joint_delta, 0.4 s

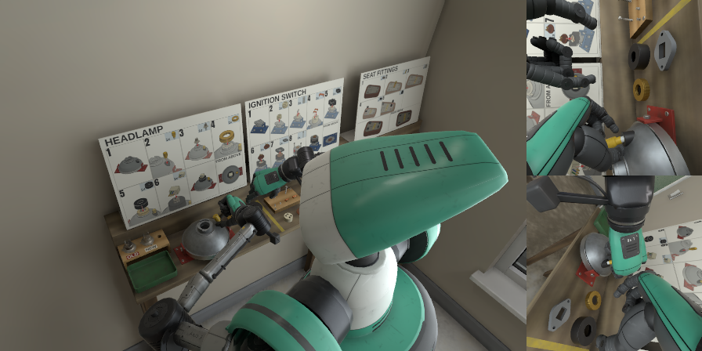R joints 56 82 -53 134 69 -49 -14, 447 -208 130, 38 -17 -91, 47 88 3, 44, tips 15 7 124, 15 87 125, 6 44 74, -10 40 66, -22 39 60. L joints 63 15 -78 109 4 -81 14, 498 -82 88, 62 35 -70, -55 84 -7, 10, tips 12 -29 124, 16 -63 125, 7 -44 68, -10 -41 61, -21 -40 55. Torso joints 253. Base. Camera -73 428 901, 49 -60 -63, -75 -66 5

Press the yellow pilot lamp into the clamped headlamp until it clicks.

R500499500500500499500500m500500500r500500499l500500500 L495488569477600482499509t506507501i499495501m500501503r500501504l500500502 B500500500
